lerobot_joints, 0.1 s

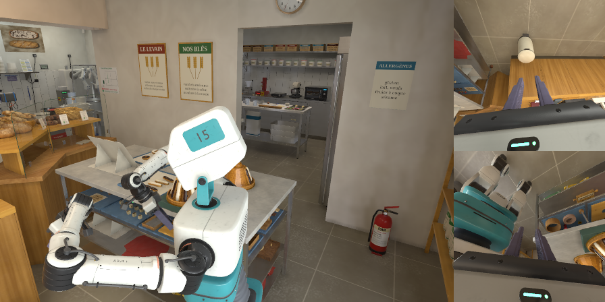R joints 126 18 -107 103 -37 101 43, 269 -105 219, -43 -29 -86, 56 -83 0, 32. L joints 109 32 -97 93 -107 71 -119, 633 118 222, 63 -7 -78, 10 99 0, 31. Torso joints 374. Base. Camera -198 831 891, 22 -92 -32, -97 -23 1
{"right_j1.pos": 125.6, "right_j2.pos": 17.7, "right_j3.pos": -107.1, "right_j4.pos": 103.5, "right_j5.pos": -36.6, "right_j6.pos": 101.5, "right_j7.pos": 43.1, "right_grip.pos": 25, "left_j1.pos": 109.1, "left_j2.pos": 31.7, "left_j3.pos": -97.2, "left_j4.pos": 93.5, "left_j5.pos": -106.9, "left_j6.pos": 70.5, "left_j7.pos": -119.4, "left_grip.pos": 24, "t1.pos": 374.3, "forward.pos": 0.0, "left.pos": 0.0, "turn_left.pos": 0.0}

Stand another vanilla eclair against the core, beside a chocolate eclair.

{"right_j1.pos": 125.6, "right_j2.pos": 17.9, "right_j3.pos": -107.1, "right_j4.pos": 103.6, "right_j5.pos": -36.6, "right_j6.pos": 101.5, "right_j7.pos": 43.1, "right_grip.pos": 25, "left_j1.pos": 109.1, "left_j2.pos": 31.6, "left_j3.pos": -97.2, "left_j4.pos": 93.4, "left_j5.pos": -107.0, "left_j6.pos": 70.5, "left_j7.pos": -119.3, "left_grip.pos": 24, "t1.pos": 374.3, "forward.pos": 44.0, "left.pos": -2.5, "turn_left.pos": -6.6}
